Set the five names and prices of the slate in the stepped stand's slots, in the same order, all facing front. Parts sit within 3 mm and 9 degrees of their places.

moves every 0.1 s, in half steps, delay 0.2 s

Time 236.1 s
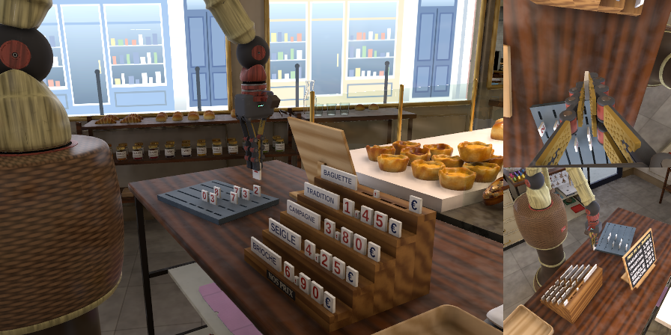C515 R504572517500600501420501440005e441422493

R583462423498508498500
R583464423498508498500
R583466423498506500500
R583466423498506500500
R583468423498506498500
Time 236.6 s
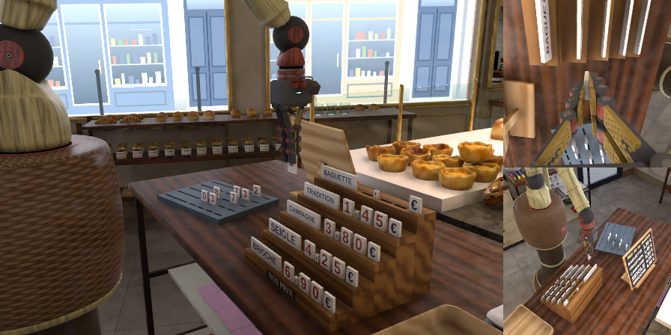C515 R526564498500600501416500445005e449424483

R583468423498506498500
R581470425500506498500
R581480425500506498500
R576496428498504498500
R557524445498504498500
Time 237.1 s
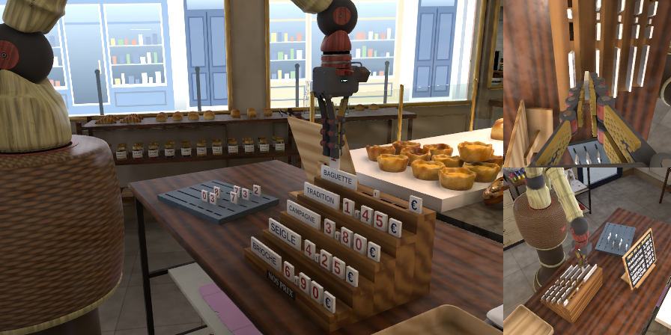C515 R548557478499600501414500450005e460431474

R535546467
R513548487
R502534498
R496516502
hold
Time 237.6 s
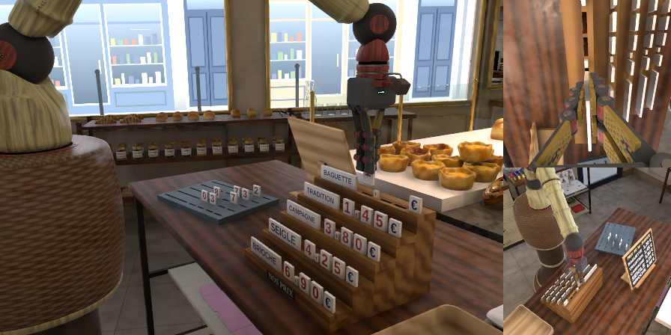C515 R559565468500600500412500452005e468441470

hold
hold
hold
hold
hold
R494494503
